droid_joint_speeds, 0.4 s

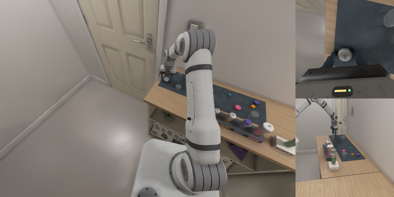R joints -16 51 84 0 45 16, 660 167 883, 0 0 -100, -1 -100 0, 60. Torso joints 549. Base. Camera -6 166 1569, 55 12 -83, 22 -98 0

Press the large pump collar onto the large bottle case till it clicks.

[0.00, 0.02, -0.01, 0.00, -0.01, 0.00, 0.69, 0.000, 0.000, 0.000, 0.000]
